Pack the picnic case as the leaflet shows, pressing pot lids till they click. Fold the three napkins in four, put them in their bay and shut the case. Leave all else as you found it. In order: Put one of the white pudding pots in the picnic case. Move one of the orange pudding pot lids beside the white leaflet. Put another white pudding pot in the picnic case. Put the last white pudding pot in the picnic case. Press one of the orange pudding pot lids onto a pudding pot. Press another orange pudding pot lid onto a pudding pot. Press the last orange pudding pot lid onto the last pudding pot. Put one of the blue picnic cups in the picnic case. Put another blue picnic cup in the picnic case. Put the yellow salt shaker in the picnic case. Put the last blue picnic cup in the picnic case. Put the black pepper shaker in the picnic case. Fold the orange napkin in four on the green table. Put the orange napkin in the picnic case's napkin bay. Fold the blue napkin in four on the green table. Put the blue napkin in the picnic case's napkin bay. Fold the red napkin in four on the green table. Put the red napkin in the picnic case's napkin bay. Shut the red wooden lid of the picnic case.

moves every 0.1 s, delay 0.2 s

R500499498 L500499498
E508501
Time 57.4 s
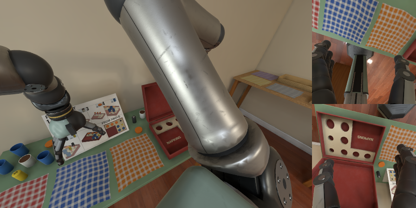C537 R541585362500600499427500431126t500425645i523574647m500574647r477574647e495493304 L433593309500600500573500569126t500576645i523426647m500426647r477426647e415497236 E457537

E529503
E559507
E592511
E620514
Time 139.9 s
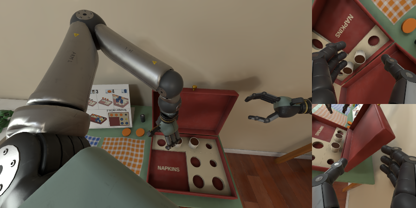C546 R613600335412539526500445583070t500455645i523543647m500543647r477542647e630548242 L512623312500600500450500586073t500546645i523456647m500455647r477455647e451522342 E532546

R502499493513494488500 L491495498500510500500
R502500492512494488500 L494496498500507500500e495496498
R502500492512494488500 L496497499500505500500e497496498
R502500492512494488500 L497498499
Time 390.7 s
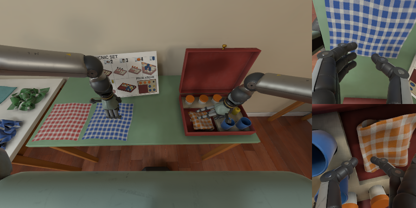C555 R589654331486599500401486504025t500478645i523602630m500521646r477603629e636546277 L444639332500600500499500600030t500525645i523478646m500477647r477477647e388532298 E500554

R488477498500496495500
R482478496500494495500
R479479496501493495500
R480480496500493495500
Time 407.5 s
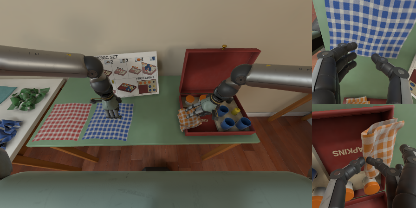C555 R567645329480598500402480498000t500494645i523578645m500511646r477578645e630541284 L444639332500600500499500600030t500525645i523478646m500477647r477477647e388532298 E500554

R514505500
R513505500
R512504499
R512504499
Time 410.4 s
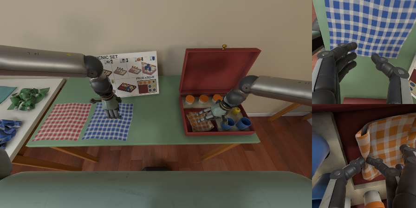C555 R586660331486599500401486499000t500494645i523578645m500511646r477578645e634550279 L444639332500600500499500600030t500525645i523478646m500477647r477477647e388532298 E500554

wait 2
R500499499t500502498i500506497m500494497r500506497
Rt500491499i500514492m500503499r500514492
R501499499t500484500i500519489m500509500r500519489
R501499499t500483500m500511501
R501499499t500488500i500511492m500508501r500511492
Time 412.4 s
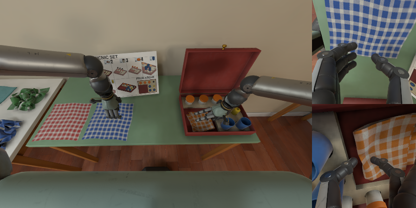C555 R588659331486599500401486499026t500477645i523602629m500521646r477602629e635550278 L444639332500600500499500600030t500525645i523478646m500477647r477477647e388532298 E500554

R501488499500500499500
R498484499499500497500
R496480499500500496500
R495478499500499496500
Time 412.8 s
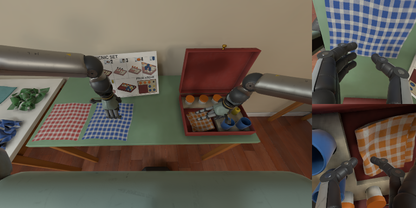C555 R588653331489599500401489499026t500477645i523602629m500521646r477602629e635548278 L444639332500600500499500600030t500525645i523478646m500477647r477477647e388532298 E500554

R495478498500499497500
R490478498500496497500
R485479497500493496500e491488513
R482480498500491496500e488486516
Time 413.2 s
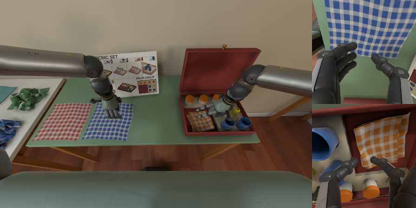C555 R586645330493600500400493496026t500477645i523602629m500521646r477602629e635544279 L444639332500600500499500600030t500525645i523478646m500477647r477477647e388532298 E500554

R482481498500491496500
R486486497500493497500
R490489498500495498500
R495495498
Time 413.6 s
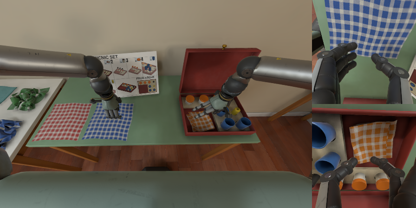C555 R579638330499600500401499483026t500477645i523602629m500521646r477602629e631539283 L444639332500600500499500600030t500525645i523478646m500477647r477477647e388532298 E500554

hold
hold
hold
B500503500
B500513500
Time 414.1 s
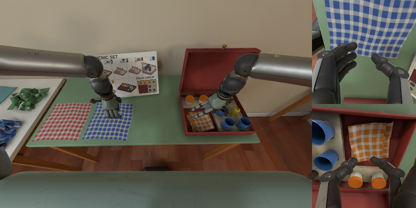C555 R578637329500600500402500482026t500477645i523602629m500521646r477602629e630538285 L444639332500600500499500600030t500525645i523478646m500477647r477477647e388532298 E500554

B500527500
R495497499 B500540500
B500551501
B499557501
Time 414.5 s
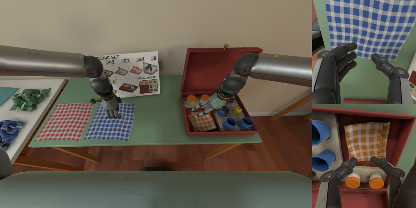C555 R577637329499600500402499482026t500477645i523602629m500521646r477602629e624538285 L443638332500600500499500600030t500525645i523478646m500477647r477477647e383532298 E500554

B499560500
B500559500
B500555500
B500546500
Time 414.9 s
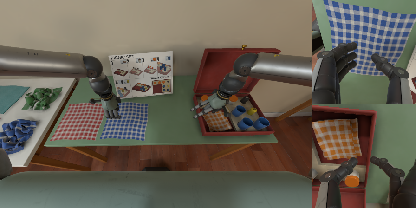C555 R578636329500600500402500481026t500477645i523602629m500521646r477602629e627538285 L445639332501600500499500600030t500525645i523478646m500477647r477477647e386532298 E500554

B500536500
B500523501
B500509500
hold
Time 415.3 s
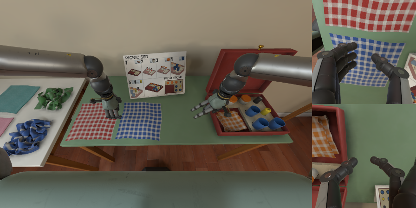C555 R579636329500600500402500482026t500477645i523602629m500521646r477602629e632538284 L445639332501600500499500600030t500525645i523478646m500477647r477477647e390532298 E500554

hold
hold
hold
hold
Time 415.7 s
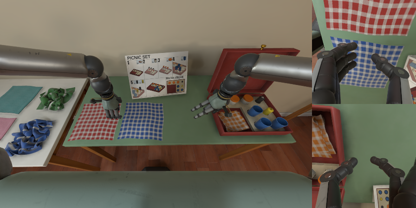C555 R578637329499600500402499482026t500477645i523602629m500521646r477602629e629538284 L444639332500600500499500600030t500525645i523478646m500477647r477477647e387532298 E500554

hold
hold
hold
Li500499500
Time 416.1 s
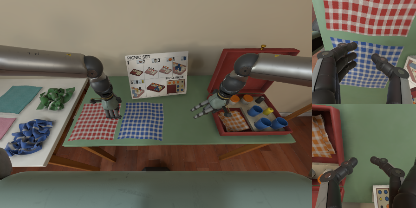C555 R578636329500600500402500482026t500477645i523602629m500521646r477602629e630538285 L445639332500600500499500600030t500525645i523478646m500477647r477477647e389532298 E500554

Lt500507503i500487503m500493502r500489502
Lt500524505i500463503m500476504r500463503
Lt500537503i500436492m500460502r500436492
Lt500542499i500439486m500457498r500439486
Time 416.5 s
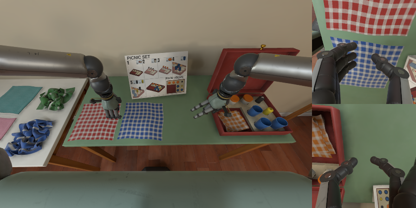C555 R578636329500600500402500482026t500477645i523602629m500521646r477602629e630538285 L444639332500600500499500600036t500527646i523471648m500474648r477472648e388532298 E500554

Li500459484m500469496r500459484
Lt500519496
Lt500512496i500488491r500488491
Lt500507498r500491493
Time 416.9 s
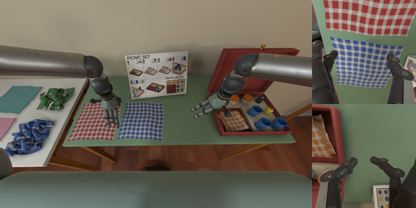C555 R578636329500600500402500482026t500477645i523602629m500521646r477602629e630538285 L444639332500600500499500600121t500567648i523407637m500429648r477407637e388532298 E500554

Li500494495
R499499499t500498500m500502500 Lt500499500m500502500
R497499499500498500500t500495500m500505500 L500500499t500494500m500505500
R494500499500497500500 L500501499t500491500m500508500
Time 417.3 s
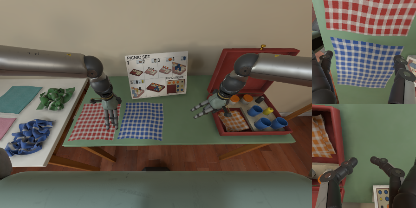C555 R578636329500600500402500482026t500477645i523602629m500521646r477602629e630538285 L444639332500600500499500600126t500575645i523399630m500426647r477398630e388532298 E500554

R490500499500495500500 L501501500t500490499m500510499
R488500500500493500500 L501501500t500490499m500510499
R485500500500492500500 L501501500t500492499m500510499
R482500500500491500500 L502502499t500493500m500510500
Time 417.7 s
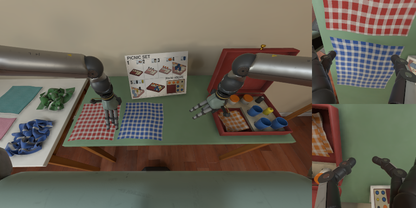C555 R575637330500600500403500475035t500473645i523602629m500526646r477602629e628538287 L445639332500600500499500600111t500565645i523400631m500437647r477398630e389532298 E500554

R480501499500489500500 L502502499t500494500m500510500
R478501499500487500500 L502502500t500494500m500511500
R477501500501487500500 L502503500t500493500m500512500
R477501500501487500500 L502503500t500492500m500512500
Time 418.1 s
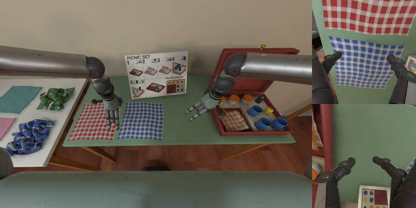C555 R567637330500600499408500461035t500473645i523602629m500526646r477602629e623538293 L446640332500600500499500600091t500558645i523400631m500448647r477398630e390533299 E500554

R476501500500487500500e483497516 L502503500t500492500m500512500
R476501500500487500500e479495517 L503503500t500492500m500512500
R477501500500487500500e482499515 L503503501t500491500m500512500
R477501500500487500500e483500514 L503503501t500491500m500510500
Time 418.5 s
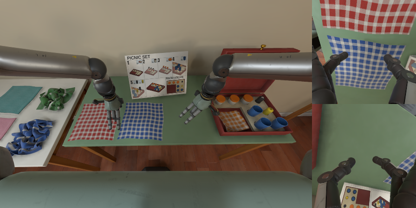C555 R557638330500600500418500443035t500472645i523602629m500526646r477602629e615536299 L447642333500600500499500600070t500550645i523400631m500462647r477398630e391534300 E500554

R477501500500487500500e481499514 L503504500t500491500m500505500
R477501500500487500500 L503504500t500491500m500504500
R477501500500487500500 L504504500t500490500m500502500
R477501500501487500500 L504504501t500489500
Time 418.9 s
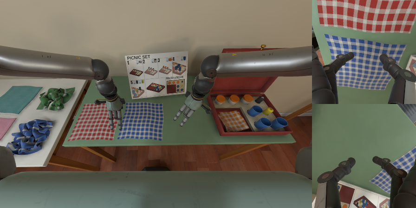C555 R547639330500600500431500428035t500472645i523602629m500526646r477602629e607536305 L448644333500600500499500600051t500541645i523400631m500472647r477398630e392535302 E500554

R477501500501488500500 L503504501t500497499m500505499
R477501500500487500500 L503503500t500491498i500501500m500515496r500502501
R477502500500487500500 L504503500t500497499i500498498m500499500r500499499
R477504500500487500500 L504503500t500497500m500500501r500499499
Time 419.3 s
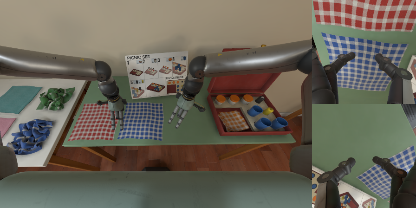C555 R537640331500600500446500416035t500472645i523602629m500526646r477602629e599536310 L450646334500600500499500600039t500532645i523400631m500476646r477398630e394536303 E500554

R477505500500487500500 L503503500t500499501i500497498m500492502r500496496
R476507500500487500500e475501510 L503503500
R476508500501488500500 L502502500t500499500i500496496
R476509500501487500500 L502502500t500499500i500497497r500498498
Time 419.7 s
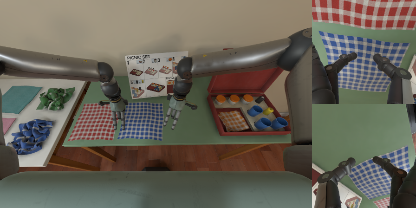C555 R526642331500600500464500407035t500472645i523602629m500526646r477602629e588537315 L451648334500600500499500600034t500529645i523400632m500477646r477400631e396537304 E500554

R476510500500487501500 L502502500i500498498
R477510500500488500500 L502502500
R480509500500490500500 L503501500
R482508499500491500500 L502501499
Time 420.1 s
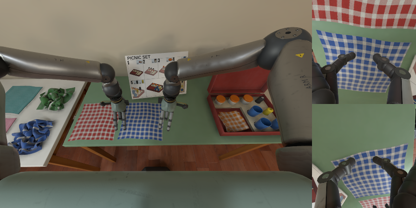C555 R516647332500600500483500401035t500472645i523602629m500526646r477602629e578540318 L452649335500600500499500600036t500528645i523398629m500475647r477401632e397538305 E500554

R486506500501492500500 L502501499
R489504500501493501500
R492503499500495501500 L502500500
R495502499500497500500
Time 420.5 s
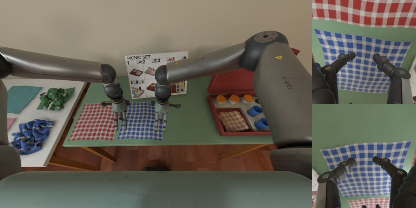C555 R508650332500600500497500400035t500472645i523602629m500526646r477602629e571542319 L453650335500600500499500600036t500528645i523398629m500474647r477401632e397539305 E500554

hold
hold
hold
R500499499
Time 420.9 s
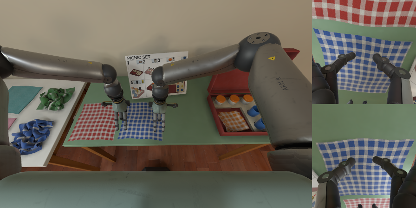C555 R506651332500600500501500400035t500472645i523602629m500526646r477602629e569542319 L453650335501600500499500600036t500528645i523398629m500474647r477401632e398539306 E500554

R500500499 L501500499
R501504498 L501504500
R502509498 L500509500
R502511498 L500511500
R502511498 L500511499
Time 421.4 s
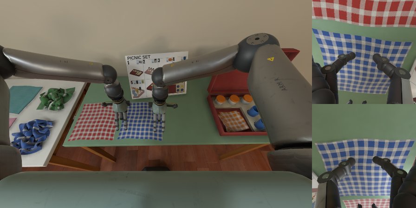C555 R506653332500600500501500400035t500472645i523602629m500526646r477602629e569544320 L453653336500600500499500600036t500528645i523398629m500474647r477401632e398540306 E500554

R502511498 L500511499
R502512498 L501511500
R502512499 L501511500
R502511499 L501511500
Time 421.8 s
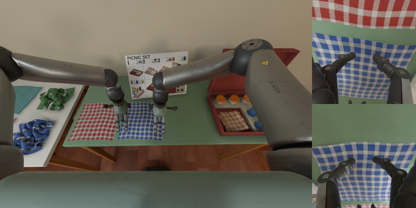C555 R507659331500600500501500400035t500472645i523602629m500526646r477602629e569547320 L453658336500600500499500600036t500528645i523398629m500474647r477401632e399544307 E500554

R501510498 L501510499e501515501
R501509499 L500509498e501516500
Re497500501 L500505499r500497498e501509500
R501501499
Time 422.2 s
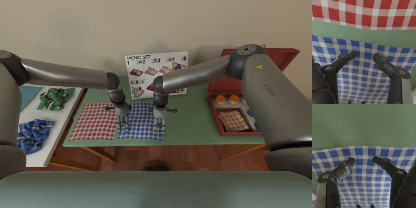C555 R507663331500600500501500400036t500472645i523602629m500526646r477602629e568551320 L453663336500600500499500600035t500527645i523398629m500474647r477401632e399549307 E500554

Lr500496496
Lr500498498
Rt500501500m500500501 Lt500499500m500501500
Rt500505500m500496501 Lt500496500m500505500
